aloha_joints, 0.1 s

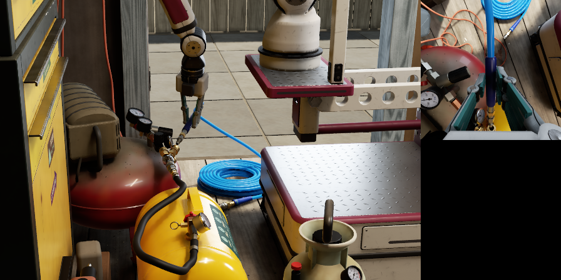R joints 4 59 -20 143 -11 -25 -71, 618 -168 367, 1 -22 -97, -92 38 -10, 18. Torso joints 67. Camera 782 1772 1015, -11 -93 -34, -99 11 0
[0.077, 1.038, -0.343, 2.491, -0.186, -0.434, -1.244, 0.15, 0.067]

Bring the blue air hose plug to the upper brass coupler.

[0.056, 1.050, -0.337, 2.489, -0.167, -0.437, -1.235, 0.00, 0.067]
